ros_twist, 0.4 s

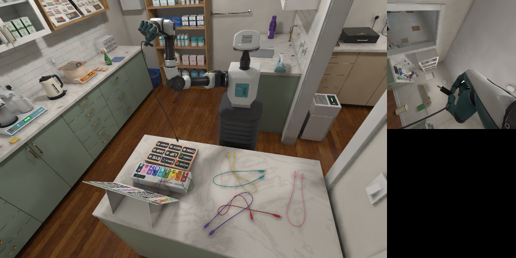R 425 -435 1633, 89 -16 -42, 44 54 72, 0, tips 17 37 106, 19 53 108, 7 45 63, -10 43 56, -22 42 51. Base. Camera 1199 54 1898, -68 -27 -68, -28 95 -9

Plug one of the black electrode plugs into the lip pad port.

twist: {linear: {x: 0.068, y: 0.208, z: -0.013}, angular: {x: -0.42, y: -0.05, z: 0.56}}
gripper: {position: 0.000}
thumb: {thumb_x: 0.000, thumb_y: 0.002, thumb_z: 0.000}
index: {index_x: 0.000, index_y: -0.003, index_z: -0.001}
middle: {middle_x: 0.000, middle_y: 0.000, middle_z: 0.000}
ring: {ring_x: 0.000, ring_y: 0.000, ring_z: 0.000}
little: {little_x: 0.000, little_y: 0.000, little_z: 0.000}
cmd_vel: {linear: {x: 0.000, y: 0.000}, angular: {z: 0.000}}
